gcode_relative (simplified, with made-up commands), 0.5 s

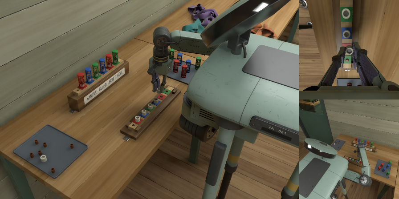R 499 -179 93, 0 1 -100, 100 0 0, 18. Base. Camera -26 730 882, 41 -65 -63, -84 -54 1

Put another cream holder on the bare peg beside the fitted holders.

G91 G1 X-5.5 Y-8.6 Z-13.5 A0.0 B0.0 C0.0 S12.5
